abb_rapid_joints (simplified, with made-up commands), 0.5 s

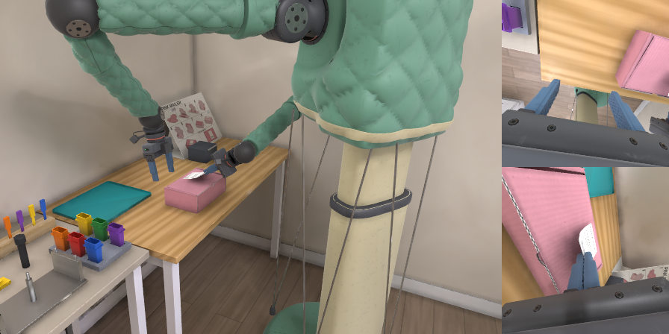R joints 53 3 -118 99 -12 -71 8, 484 310 124, 67 47 -57, 47 32 82, 0. L joints 1 94 -50 125 72 -51 71, 355 537 213, -14 -10 -98, 57 -82 0, 80. Torso joints 945. Base. Camera -906 921 798, 79 -47 -39, -50 -87 3
T_ROB_R: MoveAbsJ [53.5,2.8,-117.6,99.5,-11.8,-70.6,8.1], v10, fine, tool0;
T_ROB_R: g_MoveTo 0.0;
T_ROB_L: MoveAbsJ [0.6,94.0,-49.5,124.9,72.5,-51.2,71.5], v10, fine, tool0;
T_ROB_L: g_MoveTo 80.0;
Set_torso [945.1];
Set_base [0.0,0.0,0.0];

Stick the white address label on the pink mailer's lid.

T_ROB_R: MoveAbsJ [52.0,3.0,-118.2,97.8,-13.4,-69.5,8.8], v50, fine, tool0;
T_ROB_R: g_MoveTo 14.0;
